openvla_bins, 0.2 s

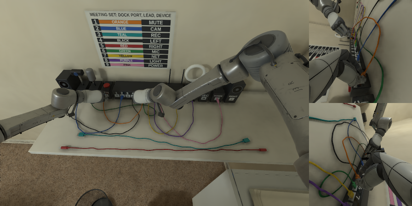R -66 -14 767, 3 4 100, -100 -4 3, 3, tips 16 37 134, 17 64 136, 7 48 68, -11 47 60. L -305 -26 828, 5 -3 100, -99 10 6, 3, tips 16 -36 135, 18 -63 136, 7 -49 67, -11 -47 60. Base. Head 0 47. Camera 634, 0 -68 -73

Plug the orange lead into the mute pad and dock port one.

128 128 128 128 128 128 0 128 128 128 128 128 128 128 128 128 128 128 128 129 126 129 127 128 126 0 128 128 128 128 128 128 128 128 128 128 128 128 128 128 128 128 128
